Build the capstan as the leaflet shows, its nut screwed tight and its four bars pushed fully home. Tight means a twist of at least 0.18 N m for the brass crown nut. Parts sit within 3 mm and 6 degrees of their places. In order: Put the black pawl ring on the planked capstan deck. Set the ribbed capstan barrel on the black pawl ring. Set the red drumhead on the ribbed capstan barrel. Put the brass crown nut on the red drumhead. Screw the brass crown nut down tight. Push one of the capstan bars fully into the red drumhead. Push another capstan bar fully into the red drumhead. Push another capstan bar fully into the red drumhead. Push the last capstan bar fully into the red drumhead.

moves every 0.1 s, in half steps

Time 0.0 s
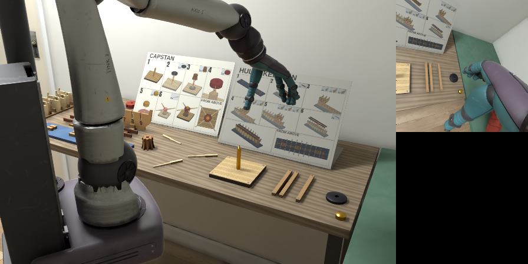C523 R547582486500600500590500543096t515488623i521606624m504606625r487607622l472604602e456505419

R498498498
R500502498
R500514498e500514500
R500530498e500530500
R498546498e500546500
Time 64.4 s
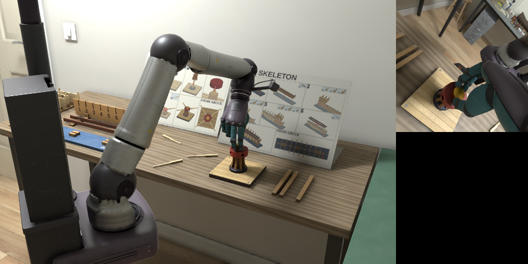C523 R535633531501600500468500405019t515529624i524564626m506563625r490543556l478541551e485554496

R501498496500492502500t499499500i500501500m500501500
R501498496502474502500t500497500i500503500m500503500
R498498498502452500500t500496500i500505500m500505500
R498498498502420500500t501495500i500505500m500506500r500499502l500498502
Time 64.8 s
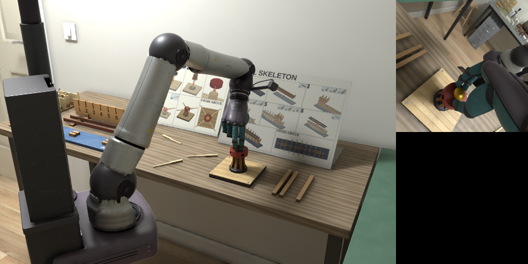C523 R535632531500600500480500402026t514526624i524567626m506567625r490543556l478541551e484552495

R496498499500394500500t501497500m500504500r500498506l500498505e456464457
R498498498500376500500r500499505l501498505
R498498498500370500500r500499503l501500502
R498498498500368500500r500498503l500500502
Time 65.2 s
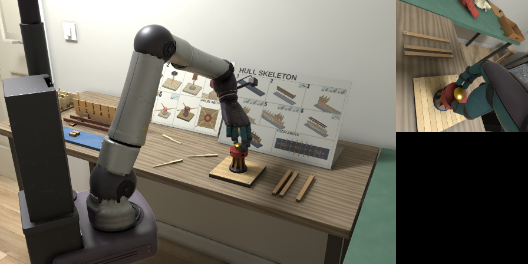C523 R535633531500600500545500411033t515523624i524570626m506571625r490541561l479539556e475546487

R498498498500368498500r500498503l500500502
R498498498500366498500r500499503
R496498497500368498500l501500502
R496498497500378500500r500501502
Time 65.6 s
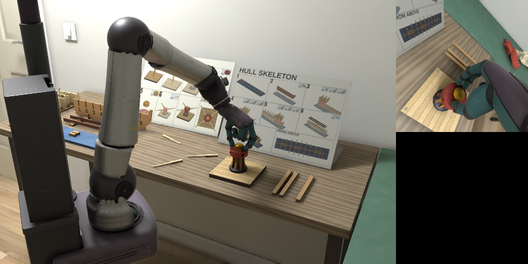C523 R535633531500600500595500469033t515523624i524570626m506571625r490539565l479539558e463540473

R496498497500392500500
R498498498502404500500l500500501
R500498498502418498500
R501496496504428499500
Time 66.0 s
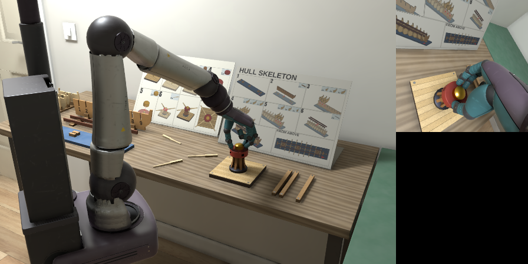C523 R535633531499600499596501529033t515523624i524570626m506571625r490540566l479539560e455539465

R503496496502436500500
R503498496502440500500
R502498498500440500500
R500498498502438498500
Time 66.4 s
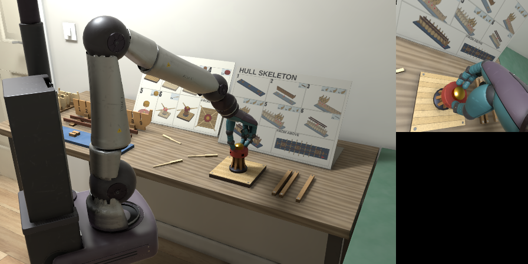C523 R535633531499600499579501562033t515523624i524570626m506571625r490540566l479539560e454538464

R500498498502438500500
R500498500502436500500e533504493
R500498500502428500500
R500498500502410500500
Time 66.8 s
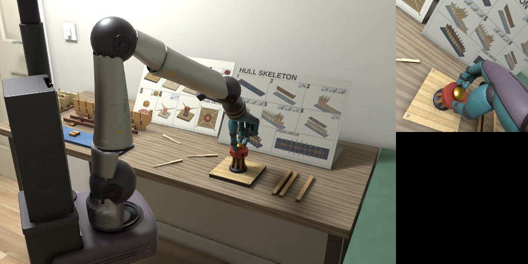C523 R535632531500600499550501586033t515523624i524570626m506571625r490540566l479539560e459539463

R500498498502394500500e593516484
R500498498502380500500
R500500498502372500500
R498500498500368500500
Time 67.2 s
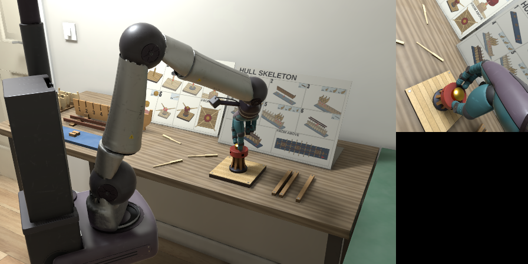C523 R535632531500600500486500599033t515523624i524570626m506571625r490540566l479539560e476543460

R498500498500366500500
R499500496500366500500
R501500496500366500500
R498502498498368500500
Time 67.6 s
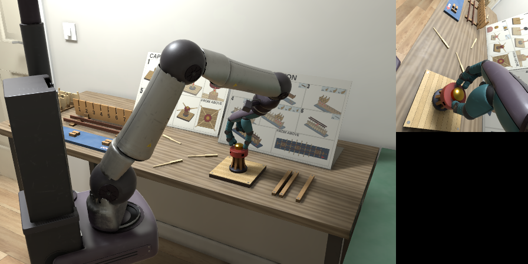C523 R535632531500600501420499560033t515523624i524570626m506571625r490540566l479539560e497552462

R500502498496380499500
R498502498496420499500
hold
R498500498498488500500
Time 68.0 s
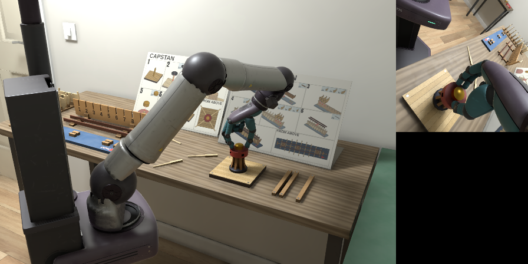C523 R535632531500600501400500510033t515523624i524570626m506571625r490540566l479539560e506559468

hold
hold
Rt500505500i500494500m500495500
hold
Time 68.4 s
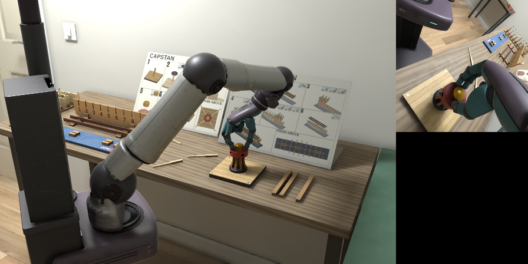C523 R535632531500600500400500508031t515524624i524569626m506569625r490540566l479539560e507560469

Rt500505500i500493500m500495500
Rt500505500i499493500m500495500
Rt500499500i499498500m500495500
Rt500505499i499496499m500498499
Rt501512496i499494497m500496497r500500497l500500498
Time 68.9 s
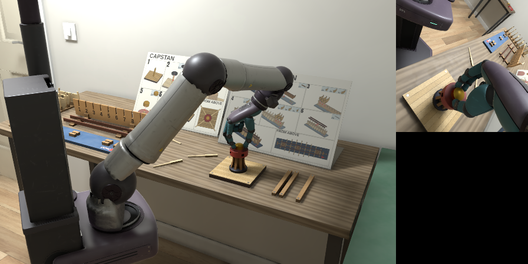C523 R535632531500600500400500508022t515527625i524563626m507564626r490540566l479539560e507560469

Rt502519494i499491496m499493496l501500497
R500498498500514500500t502517495r500500497
R498498498500554500500i498490497r500500497l501501497
R498496498500598500500m500493498r500500497
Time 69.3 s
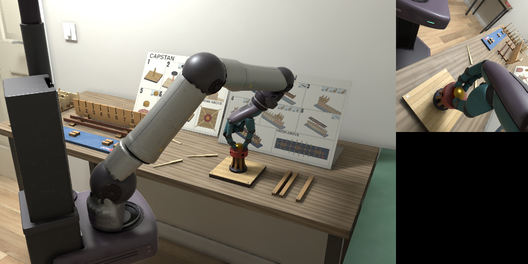C523 R535633531500600500402500518019t515530624i525563625m506564624r490540562l479539556e506559468

R498496498500628500500r500500497l500500498
R498496498500638500500r500500497l500500498
R498498498500640500500
R498498498502640498500r500501498l500501498
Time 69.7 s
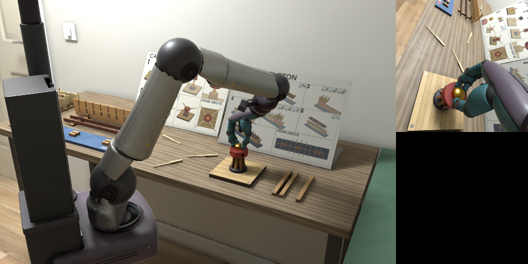C523 R535633531500600499442500581019t515529624i524563625m506563625r491540559l479540553e490548460

R498498498502638498500
R498498498500636498500
R498498498500624500500r499501499l500501499
R498498498500614498500
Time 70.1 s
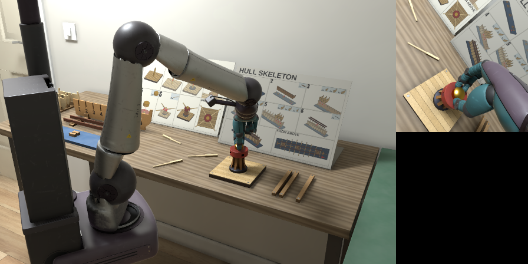C523 R535633531499600499518501598019t514529624i524563625m506563625r490541557l479541552e468540461

R498498498500598498500
R498498498500582498500r500501499
R498498498500570498500
R498498498500562498500
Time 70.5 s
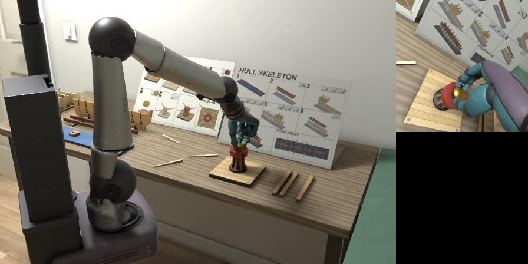C523 R535633531499600500566500575019t515530624i524563625m506563625r490542556l478542551e457539463

R498498498500560500500t502515496m500494498r500501499l500500499
R498498498500560500500t502516495
R498498498500562500500t502514496
R498498498500564500500t502516495
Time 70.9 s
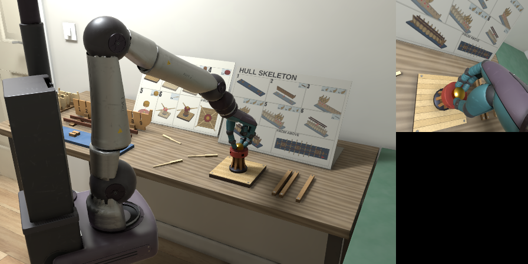C523 R535633531499600500585501552019t514530624i524563625m506564625r490543556l478542551e454539463

R500498498500564500500m500493497
R500498498500574500500
R500498498498592498500e535504538
R500498498498612498500t502510498i498492498m501496499
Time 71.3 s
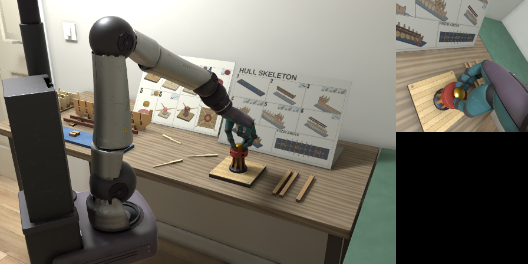C523 R535633531499600500600501507019t514530624i524563625m505564625r490543556l478542551e458539466

R500496498500626498500
R501496496500634500500t502513496i498491497m500495498
R501498496500638500500t503515495i498490497m500493497
R498498498500640500500t503517495
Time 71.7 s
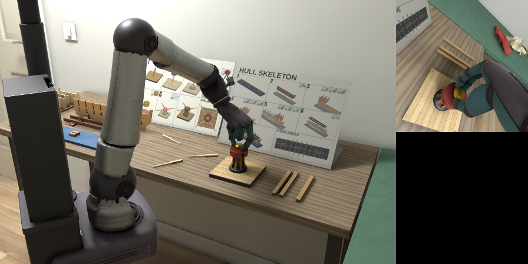C523 R535633531500600500577500436019t514529624i524563626m506563625r490543556l478542551e469542479

R498498498500640500500
R498498498500640502500
R498498498500640502500
R498498498500626502500e564546544
